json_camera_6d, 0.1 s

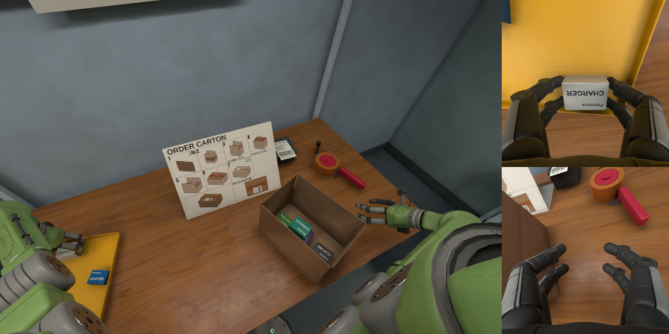R 416 150 772, -44 -2 90, 89 -14 44, 56, tips 18 -36 146, 18 36 147, -18 36 147, -18 -36 147. L -648 298 763, 0 64 77, -97 18 -16, 60, tips 18 37 146, 18 -38 146, -18 -37 146, -18 38 146. Base. Camera 803, 0 -64 -77
{"right": {"position": [0.416, 0.150, 0.772], "rotation": [-0.114, -0.991, -0.075, 0.889, -0.135, 0.437], "gripper": 0.056, "thumb": [0.018, -0.036, 0.146], "index": [0.018, 0.036, 0.147], "middle": [-0.018, 0.036, 0.147], "ring": [-0.018, -0.036, 0.147]}, "left": {"position": [-0.648, 0.298, 0.763], "rotation": [0.240, 0.745, -0.623, -0.971, 0.183, -0.155], "gripper": 0.060, "thumb": [0.018, 0.037, 0.146], "index": [0.018, -0.038, 0.146], "middle": [-0.018, -0.037, 0.146], "ring": [-0.018, 0.038, 0.146]}, "base": [0.000, 0.000, 0.000]}

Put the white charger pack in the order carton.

{"right": {"position": [0.416, 0.149, 0.772], "rotation": [-0.114, -0.991, -0.075, 0.889, -0.136, 0.437], "gripper": 0.055, "thumb": [0.018, -0.036, 0.146], "index": [0.018, 0.036, 0.147], "middle": [-0.018, 0.036, 0.146], "ring": [-0.018, -0.036, 0.147]}, "left": {"position": [-0.648, 0.292, 0.756], "rotation": [0.240, 0.745, -0.622, -0.971, 0.183, -0.155], "gripper": 0.044, "thumb": [0.018, 0.030, 0.146], "index": [0.018, -0.028, 0.145], "middle": [-0.018, -0.029, 0.145], "ring": [-0.018, 0.028, 0.145]}, "base": [0.000, 0.000, 0.000]}
